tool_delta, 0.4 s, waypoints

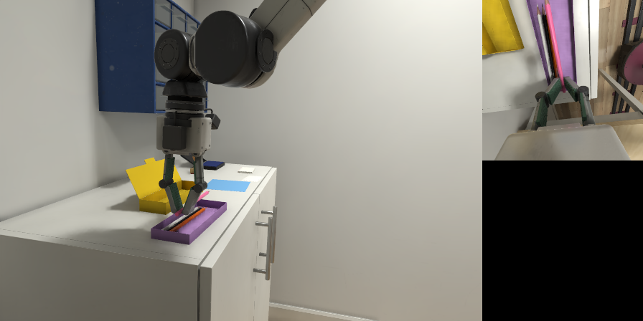R -95 171 511, -2 100 0, 97 2 -25, 7. Camera 219, 1 17 99, 100 -4 0

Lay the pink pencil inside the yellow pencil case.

R593412489525496504498
